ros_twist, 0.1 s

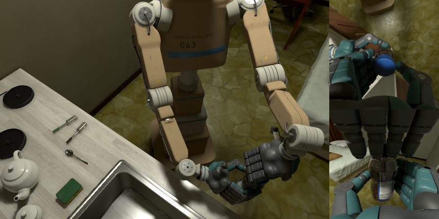R 694 92 94, 30 94 -19, 95 -30 2, 68, tips 0 -51 180, 43 43 184, 14 43 184, -14 43 184, -43 43 184. L 695 114 185, -1 -14 -99, 19 97 -14, 56, tips 0 44 180, 43 -37 183, 14 -37 183, -14 -37 183, -43 -37 183. Camera 964 -289 1027, -60 9 -80, 16 99 -1

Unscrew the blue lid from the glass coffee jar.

right_twist: {linear: {x: 0.000, y: 0.000, z: 0.000}, angular: {x: 0.00, y: 0.00, z: 0.00}}
right_gripper: {position: 0.053}
right_thumb: {thumb_x: 0.000, thumb_y: 0.000, thumb_z: 0.000}
right_index: {index_x: 0.000, index_y: 0.000, index_z: 0.000}
right_middle: {middle_x: 0.000, middle_y: 0.000, middle_z: 0.000}
right_ring: {ring_x: 0.000, ring_y: 0.000, ring_z: 0.000}
right_little: {little_x: 0.000, little_y: 0.000, little_z: 0.000}
left_twist: {linear: {x: 0.001, y: -0.003, z: 0.007}, angular: {x: 0.02, y: 0.33, z: 2.12}}
left_gripper: {position: 0.041}
left_thumb: {thumb_x: 0.000, thumb_y: 0.000, thumb_z: 0.000}
left_index: {index_x: 0.000, index_y: 0.000, index_z: 0.000}
left_middle: {middle_x: 0.000, middle_y: 0.000, middle_z: 0.000}
left_ring: {ring_x: 0.000, ring_y: 0.000, ring_z: 0.000}
left_little: {little_x: 0.000, little_y: 0.000, little_z: 0.000}
